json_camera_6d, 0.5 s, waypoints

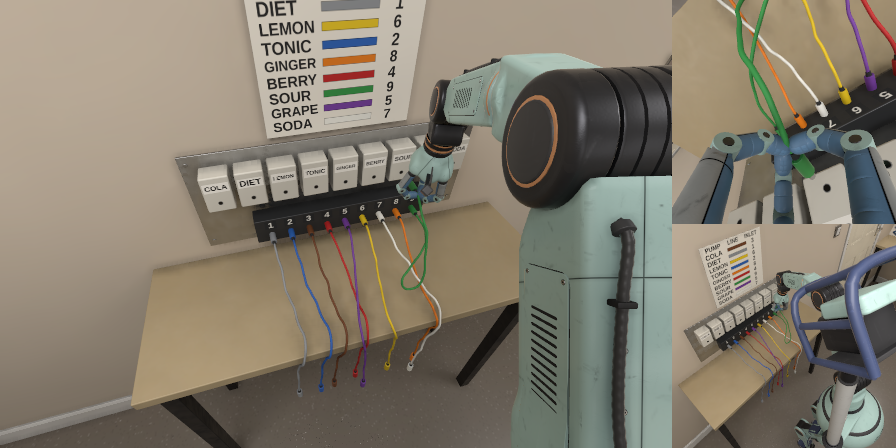R 198 -63 753, -5 60 80, -67 -61 42, 0, tips 0 -1 132, 10 8 130, -8 4 131. Base. Camera 1515, 0 -72 -69
{"arm": {"position": [0.198, -0.063, 0.753], "rotation": [-0.739, 0.520, -0.428, -0.672, -0.613, 0.416], "gripper": 0.000, "thumb": [0.000, -0.001, 0.132], "index": [0.010, 0.008, 0.130], "middle": [-0.008, 0.004, 0.131]}, "base": [0.000, 0.000, 0.000]}

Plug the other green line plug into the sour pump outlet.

{"arm": {"position": [0.197, -0.066, 0.757], "rotation": [-0.742, 0.519, -0.424, -0.669, -0.621, 0.409], "gripper": 0.000, "thumb": [0.000, 0.008, 0.125], "index": [-0.001, -0.001, 0.124], "middle": [0.003, -0.002, 0.122]}, "base": [0.000, 0.000, 0.000]}
